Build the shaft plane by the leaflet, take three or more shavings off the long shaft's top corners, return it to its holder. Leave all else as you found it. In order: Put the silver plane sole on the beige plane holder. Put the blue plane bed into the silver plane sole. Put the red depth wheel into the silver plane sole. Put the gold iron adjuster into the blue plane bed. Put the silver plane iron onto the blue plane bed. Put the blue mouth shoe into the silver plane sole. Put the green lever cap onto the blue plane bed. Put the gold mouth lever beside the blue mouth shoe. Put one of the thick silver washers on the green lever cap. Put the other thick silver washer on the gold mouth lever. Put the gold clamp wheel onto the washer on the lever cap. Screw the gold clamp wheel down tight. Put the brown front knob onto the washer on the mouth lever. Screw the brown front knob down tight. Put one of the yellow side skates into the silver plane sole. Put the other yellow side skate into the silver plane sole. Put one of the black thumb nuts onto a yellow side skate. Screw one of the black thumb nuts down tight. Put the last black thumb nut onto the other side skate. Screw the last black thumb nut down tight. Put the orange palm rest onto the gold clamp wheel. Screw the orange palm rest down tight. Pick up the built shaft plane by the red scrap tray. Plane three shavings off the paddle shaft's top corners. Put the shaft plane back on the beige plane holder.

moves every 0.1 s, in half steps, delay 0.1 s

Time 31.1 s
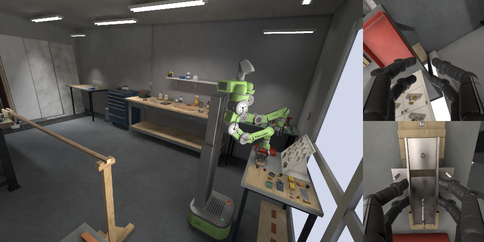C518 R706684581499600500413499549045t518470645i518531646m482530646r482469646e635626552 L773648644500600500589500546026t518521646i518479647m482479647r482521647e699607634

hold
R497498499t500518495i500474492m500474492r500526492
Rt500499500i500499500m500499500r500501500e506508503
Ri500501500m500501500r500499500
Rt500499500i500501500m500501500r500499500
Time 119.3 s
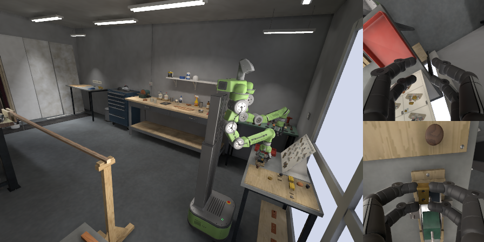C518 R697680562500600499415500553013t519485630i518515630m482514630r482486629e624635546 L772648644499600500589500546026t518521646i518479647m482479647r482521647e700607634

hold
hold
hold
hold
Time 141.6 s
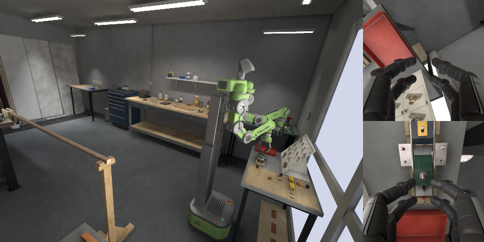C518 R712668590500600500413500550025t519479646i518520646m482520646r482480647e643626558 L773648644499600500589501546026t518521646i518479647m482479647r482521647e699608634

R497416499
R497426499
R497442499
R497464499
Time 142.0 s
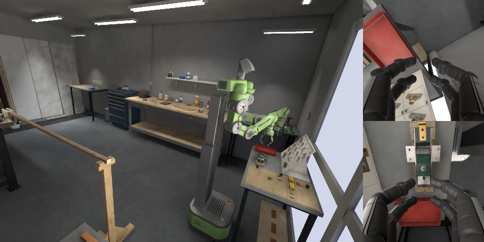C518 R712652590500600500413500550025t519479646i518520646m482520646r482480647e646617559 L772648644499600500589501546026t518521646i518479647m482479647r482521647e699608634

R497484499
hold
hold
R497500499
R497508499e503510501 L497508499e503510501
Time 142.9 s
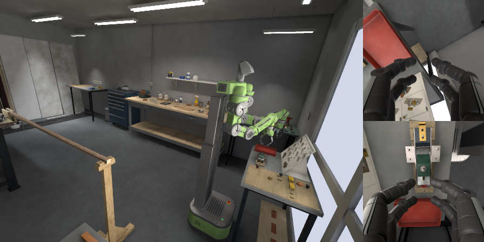C518 R711655590500600500413500550025t519479646i518520646m482520646r482480647e646618559 L772655644499600500589500546026t518521646i518479647m482479647r482521647e700613634

R497550499e502550499 L497546499e500548500
R497544499e502544499 L497542499e503546501
R497536499e503538501 L496536498e503540501
R497524499e505530501 L496522498e504530500
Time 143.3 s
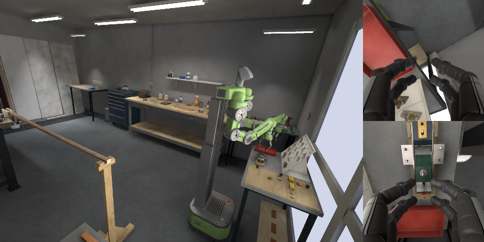C518 R712666590500600500413500550025t519479646i518520646m482520646r482480647e646629559 L773665644499600500589501546026t518521646i518479647m482479647r482521647e699623634

Re503512501 L497508499
Re503502501 Le503504501
hold
hold
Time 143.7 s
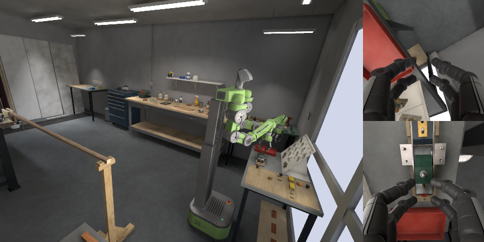C518 R712668590500600500413500550025t519479646i518520646m482520646r482480647e646633560 L773667644500600500589500546026t518521646i518479647m482479647r482521647e700627634

hold
Ri500501501r500499500
Rt500491503i500510503m500509503r500491503
Rt500474505i500527505m500527505r500473504
Rt500457502i500543502m500543502r500457502
Rt500458498i500544497m500544497r500456497
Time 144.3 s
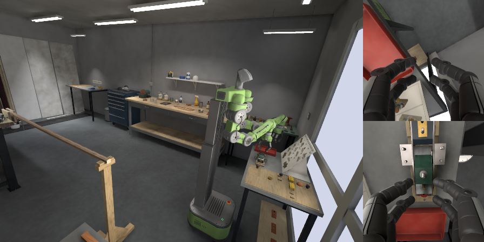C518 R712668590500600500413500550044t519470649i518529649m482529650r482471650e646633560 L773667644500600500589500546026t518521646i518479647m482479647r482521647e700627634

Rm500531495r500469495
Rt500485496i500515496
hold
hold
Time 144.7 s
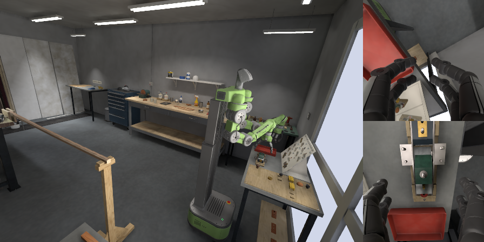C518 R712668590500600500413500550126t519428648i518572647m482573647r482428647e646633560 L773667644500600500589500546026t518521646i518479647m482479647r482521647e700627634

Rt499500500
R495500491t500508500i500497500m500497500r500504500
R488502468502500499500t500513500i500491500m500491500r500509500
R481504442503500498500t500512500i500488500m500488500r500512500
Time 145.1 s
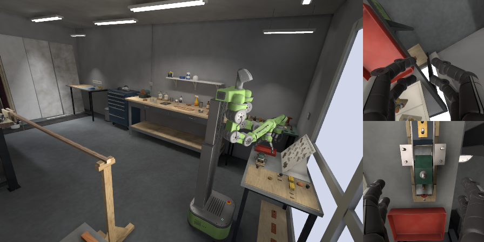C518 R711668589500600500413500550126t518427647i518573647m482574647r482427647e646633559 L773667644500600500589500546026t518521646i518479647m482479647r482521647e700627634

R473506416505500497500t500509500i500489500m500489500r500511500
R469508402505500497500t500506500i500489500m500489500r500511500
R468510396503500498500t500505500i500489500m500489500r500511500
R470510395503500498500t500505500i500489500m500489500r500511500
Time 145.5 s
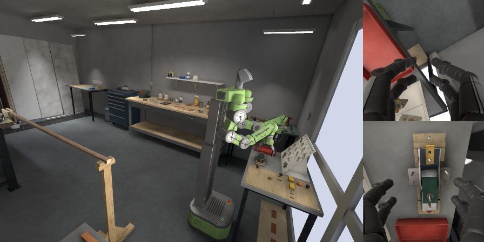C518 R707670573502600504413500550102t519441647i518559647m482560647r482441647e637637551 L773667644499600500589501546026t518521646i518479647m482479647r482521647e700627634

R471510397503500498500t500506500i500489500m500489500r500511500
R473510396503500498500t500507500i500489496m500489497r500511496
R477510396503500498500t500508500i500489491m500489492r500512491
R486512395505500497500t500508500i500488486m500488487r500512486
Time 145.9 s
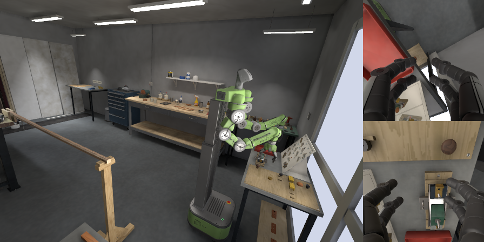C518 R701672550504600508413500550081t519448647i518545646m482546647r482455646e627639543 L773667644499600500589501546026t518521646i518479647m482479647r482521647e700627634

R506512398505500497500t500508496i500489487m500489486r500511487
R531512401504500495500t500509492i500489492m500489491r500510492
R557512419504500495500t500509489i500490497m500490496r500510497
R578512435505500497500t500512487i500494499m500491499r500506499
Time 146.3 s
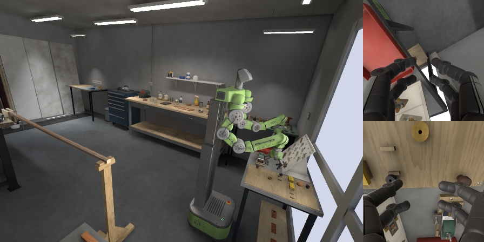C518 R703674528507599512413499550055t519459643i518530632m482531632r482470631e629640538 L772667644500600500589500546026t518521646i518479647m482479647r482521647e700627634

R593510449504500495500t500510491i500494499m500494499r500505499
R599506459504500495500t500508495r500504500
R598506467504500495500t500506499r500503500 L496498500
R598506467503500494500t500505500i500499500m500499500
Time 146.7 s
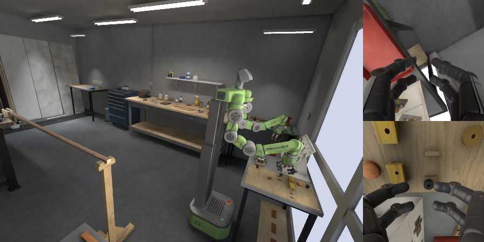C518 R722677516508598517413498549035t519472631i518523630m482522630r482477630e647638530 L773667644500600500589500546026t518521646i518479647m482479647r482521647e700628634

R600506466503502494500t500504500
R600506466503502494500t500505499i500497499m500497499r500503499
R597506468503500494500t500502500i500500501m500499500r500500501
R590508472504500495500t500501499i500497499m500497499r500503499
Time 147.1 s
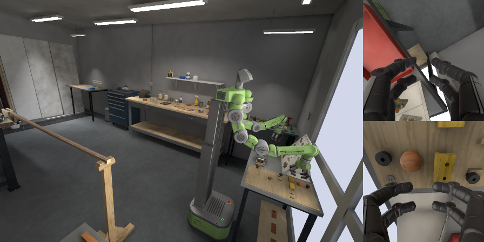C518 R744679508510597521413499549028t519477631i518521630m482521630r482479630e666630522 L772667644500600500589500546026t518521646i518479647m482479647r482521647e699628634

R563518482t500500501i500501500m500501500r500499500
R534528492500502496500i500501500m500501501r500499500
R513522499
hold
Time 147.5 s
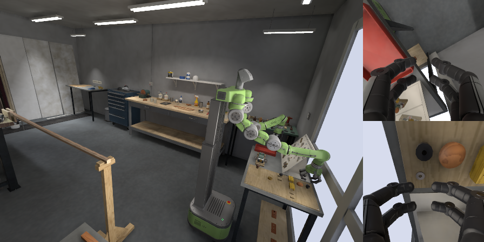C518 R759684503511597523413498549026t519479631i518521630m482520630r482480630e679616516 L773668644500600500589500546026t518521646i518479647m482479647r482521647e699628634

Rt500500499
R497500502
hold
R497500502
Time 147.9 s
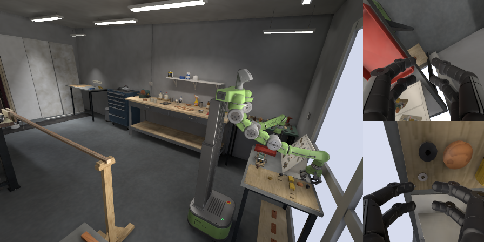C518 R759685503512597522413500550027t519479630i518521630m482521631r482479631e679616516 L772667644500600500589500546026t518521646i518479647m482479647r482521647e699628634

R497512502
R498526504
R498530501e506496499
R496524500
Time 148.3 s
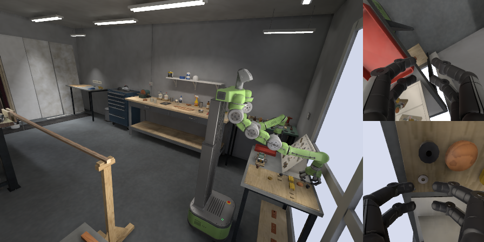C518 R760688503512597522413500550027t519479630i518521630m482521631r482479631e680616516 L772667644499600500589500546026t518521646i518479647m482479647r482521647e699627634

R496514500
Rt500499501
hold
Ri500500502
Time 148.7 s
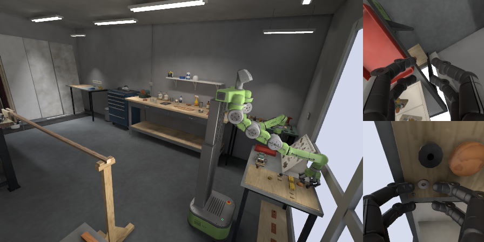C518 R760691504513597522413500550026t519479630i518522629m482521631r482479631e681616516 L772667644500600500589500546026t518521646i518479647m482479647r482521647e700628634

Rt500501502i500499502m500497500r500502500
Rt500504501i500496501m500495500r500505500
Rm500495500
Ri500496501m500495500r500505500
Rt500502501i500496501m500495500r500505500
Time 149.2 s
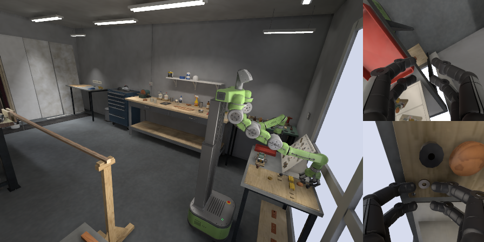C518 R760691503513597522413500550021t519482630i518519630m482517631r482482631e681615516 L772667644500600500589500546026t518521646i518479647m482479647r482521647e700628634

Rt500502501i500496501m500495500r500505500
Rt500502501i500496501m500495500r500505500
Rt500503501i500496501m500495500r500505500
Rt500503501i500496501m500495500r500505500
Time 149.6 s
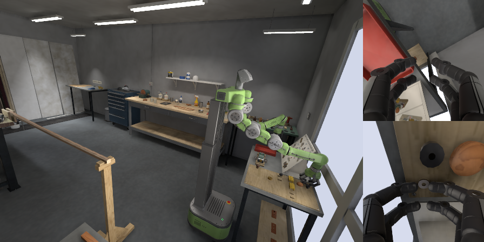C518 R760691503513597522413500550014t519485630i518515630m482512631r482488631e681616516 L772667644500600500589500546026t518521646i518479647m482479647r482521647e700628634

Rt500503501i500496501m500495500r500505500
Rt500498501i500500501m500495500r500505500
Rt500501499i500498499m500498498r500501499
Rt500503498i500495497m500496496r500504497
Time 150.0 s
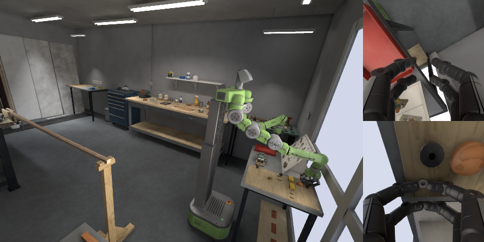C518 R760691503513597522413500550011t519486631i518513631m482507631r482493631e681616516 L772667644500600500589500546026t518521646i518479647m482479647r482521647e700628634

hold
R491504501t500504499i500494498m500496497r500504497
R491496501m500496498r500504498
R491486501
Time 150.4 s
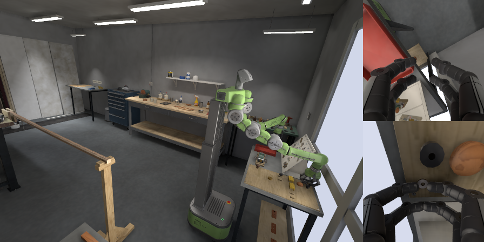C518 R760691503513597522413500550011t519486630i518513630m482506629r482493630e681616516 L772667644500600500589500546026t518521646i518479647m482479647r482521647e700628634

R494464501502500499500e492510502
R489446501t500503498i500496498m500498499r500502499e489514501
R460450511e467548510
R426466524i500495498m500497499
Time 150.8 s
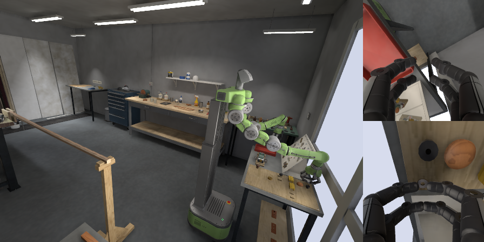C518 R759685504513597523413500550011t519486631i518513631m482506629r482494630e678619517 L773667644499600500589501546026t518521646i518479647m482479647r482521647e699628634

R403484532r500503498
R397490534t500504498i500494497m500496498r500504498
R395496535
R395498535
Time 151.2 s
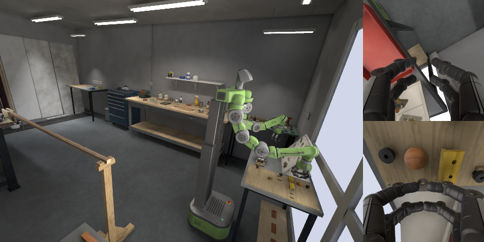C518 R741679510514597522413501550011t519486631i518513631m482506630r482493630e662636523 L772667644499600500589501546026t518521646i518479647m482479647r482521647e699628634

R397498534
R397498534
R398498540
R401498545
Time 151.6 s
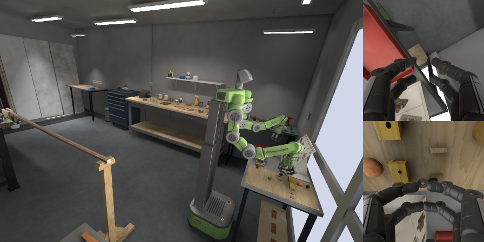C518 R719679517514596522413501550011t519486631i518513631m482506630r482494629e643645530 L772667644499600500589501546026t518521646i518479647m482479647r482521647e700628634

R414498559
R430498575
R450498591
R473498601
